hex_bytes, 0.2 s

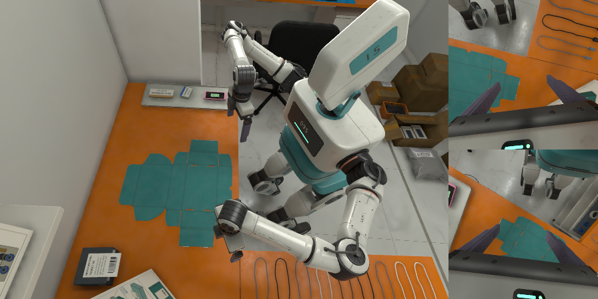R 92 782 616, 0 100 0, 35 0 -94, 128. L 54 865 195, 0 100 0, 35 0 -94, 128. Base. Camera 1793, 5 84 54, 100 -5 0

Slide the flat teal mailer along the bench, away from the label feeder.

80080080080080080000080080080080080080000080080068B
